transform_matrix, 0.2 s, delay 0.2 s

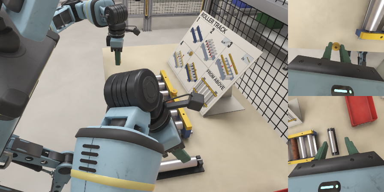R 549 -203 176, 53 6 -85, 10 -99 0, 55. L 404 340 85, -1 0 -100, -7 -100 0, 25. Base. Camera 425 -473 564, 10 76 -65, 99 -10 4
right matrix: 0.842 0.101 0.531 0.549 0.083 -0.995 0.057 -0.203 0.534 -0.004 -0.846 0.176; gripper: 0.055
left matrix: 0.997 -0.072 -0.012 0.404 -0.072 -0.997 -0.001 0.340 -0.012 0.002 -1.000 0.085; gripper: 0.025
base: 0.000 0.000 0.000

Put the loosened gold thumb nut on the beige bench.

right matrix: 0.842 0.100 0.530 0.549 0.083 -0.995 0.056 -0.203 0.533 -0.003 -0.846 0.177
left matrix: 0.969 -0.245 -0.014 0.404 -0.245 -0.970 0.002 0.341 -0.014 0.001 -1.000 0.021; gripper: 0.015
